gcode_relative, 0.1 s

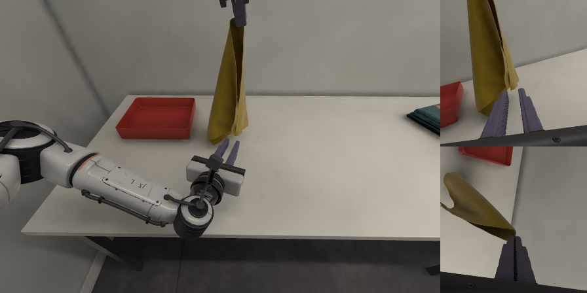R 646 -47 1230, 70 -20 -69, 70 0 71, 2. L 521 -33 941, 93 -32 -21, -33 -94 -2, 21. Base. Head 0 45. Camera 151 0 1304, 71 0 -71, 0 -100 0

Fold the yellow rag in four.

T1 G91 G1 X0.0 Y0.0 Z0.0 A0.0 B0.0 C0.0 S0.0
T2 G91 G1 X0.6 Y-2.6 Z-0.5 A-0.2 B-0.7 C3.6 S20.6
